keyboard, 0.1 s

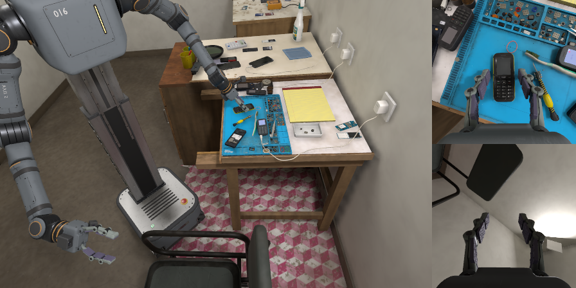R -371 678 298, 96 7 -29, 24 -75 61, 62. L 65 786 1063, 52 84 15, 27 0 -96, 59. Camera 817, -7 70 71, 100 10 0

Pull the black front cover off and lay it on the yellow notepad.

L> x22
